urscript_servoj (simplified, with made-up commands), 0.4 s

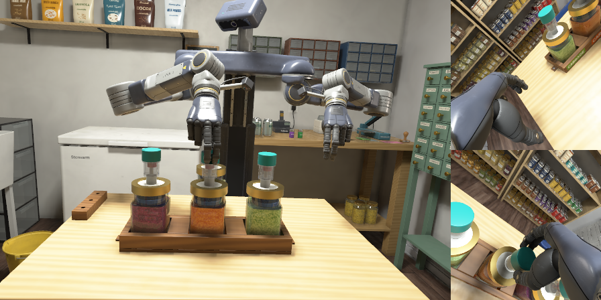R joints 32 82 -72 90 52 -86 51, 583 -122 1034, 0 0 -100, 100 1 0, 40, tips 14 17 124, 24 71 125, 6 72 125, -10 43 56, -22 42 51. L joints 75 86 -77 125 72 -72 36, 420 220 1022, 0 0 -100, -97 26 0, 85, tips 15 3 124, 24 -96 126, 7 -97 125, -10 -40 66, -22 -39 59. Torso joints 571. Base. Camera 1277 -132 1187, -98 6 -19, 5 100 5
right: servoj([0.5587, 1.4396, -1.2499, 1.5706, 0.9123, -1.4935, 0.8943])
right: rq_move(149)
right: set_thumb([0.014, 0.017, 0.124])
right: set_index([0.024, 0.071, 0.125])
right: set_middle([0.006, 0.072, 0.125])
right: set_ring([-0.010, 0.043, 0.056])
right: set_little([-0.022, 0.042, 0.051])
left: servoj([1.3051, 1.4966, -1.3497, 2.1880, 1.2614, -1.2584, 0.6353])
left: rq_move(30)
left: set_thumb([0.015, 0.003, 0.124])
left: set_index([0.024, -0.096, 0.126])
left: set_middle([0.007, -0.097, 0.125])
left: set_ring([-0.010, -0.040, 0.066])
left: set_little([-0.022, -0.039, 0.059])
set_torso([0.571])
set_base([0.000, 0.000, 0.0000])

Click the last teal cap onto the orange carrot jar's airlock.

right: servoj([0.5434, 1.4833, -1.2037, 1.5522, 0.9494, -1.5361, 0.8759])
right: rq_move(34)
right: set_thumb([0.015, -0.005, 0.124])
right: set_index([0.024, 0.097, 0.125])
right: set_middle([0.006, 0.098, 0.125])
right: set_ring([-0.010, 0.041, 0.064])
right: set_little([-0.021, 0.039, 0.057])
left: servoj([1.3065, 1.4961, -1.3502, 2.1895, 1.2606, -1.2582, 0.6358])
left: set_index([0.024, -0.097, 0.126])
left: set_little([-0.021, -0.039, 0.058])
set_base([0.000, 0.000, -0.0001])
